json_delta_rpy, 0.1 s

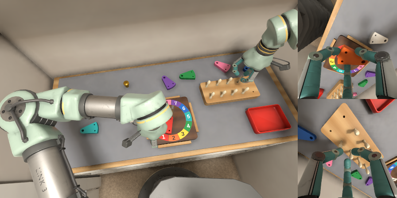R 620 -230 114, -1 1 -100, -47 89 1, 23, tips 0 -20 146, 17 10 146, -17 10 146. L 368 151 132, 5 3 -100, 32 95 4, 41, tips 0 29 146, 24 -13 146, -25 -15 146. Base. Camera 232 127 683, 43 6 -90, 3 -100 -5

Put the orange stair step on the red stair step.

{"right": {"position": {"x": -0.2, "y": -1.4, "z": 0.1}, "grip": 0.16}, "left": {"position": {"x": 7.1, "y": -17.1, "z": 18.7}, "rotation": {"roll": 0.1, "pitch": 0.2, "yaw": -2.7}, "grip": 0.18}}
